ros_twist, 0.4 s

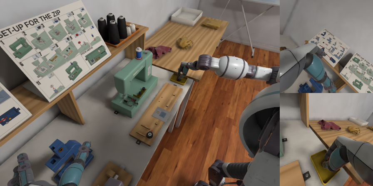R 652 -332 39, 18 24 -95, 82 -58 1, 3, tips 21 41 154, 24 72 156, 9 56 79. L 420 598 455, 87 -37 -32, -42 -90 -9, 119, tips 21 13 152, 30 -130 154, 6 -130 154. Base. Camera 160 566 850, 50 -48 -72, -68 -73 1

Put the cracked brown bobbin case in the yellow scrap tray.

right_twist: {linear: {x: 0.000, y: 0.000, z: -0.005}, angular: {x: 0.00, y: 0.00, z: 0.00}}
right_gripper: {position: 0.000}
right_thumb: {thumb_x: -0.001, thumb_y: 0.003, thumb_z: 0.000}
right_index: {index_x: 0.000, index_y: -0.004, index_z: -0.002}
right_middle: {middle_x: 0.000, middle_y: 0.000, middle_z: 0.000}
left_twist: {linear: {x: 0.000, y: 0.000, z: 0.000}, angular: {x: 0.00, y: 0.00, z: 0.00}}
left_gripper: {position: 0.119}
left_thumb: {thumb_x: 0.000, thumb_y: 0.000, thumb_z: 0.000}
left_index: {index_x: 0.000, index_y: 0.000, index_z: 0.000}
left_middle: {middle_x: 0.000, middle_y: 0.000, middle_z: 0.000}
cmd_vel: {linear: {x: 0.000, y: 0.000}, angular: {z: 0.000}}
